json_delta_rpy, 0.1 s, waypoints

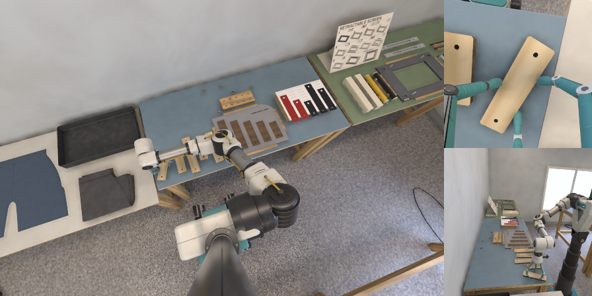R 446 228 15, 0 0 -100, 35 94 0, 69, tips 0 -38 200, 37 21 200, -37 21 200. Base. Camera 30 -18 1137, 34 -11 -93, -30 -95 0

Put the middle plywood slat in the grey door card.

{"arm": {"position": {"x": 0.0, "y": -0.3, "z": 1.5}, "rotation": {"roll": 0.0, "pitch": -0.1, "yaw": 0.6}, "grip": 0.31, "thumb": {"thumb_x": 0.0, "thumb_y": 8.1, "thumb_z": -1.3}, "index": {"index_x": -3.7, "index_y": -7.8, "index_z": -0.4}, "middle": {"middle_x": 3.5, "middle_y": -8.8, "middle_z": -0.5}}, "base": {"forward": -0.3, "left": -0.3, "turn_left": 0.0}}
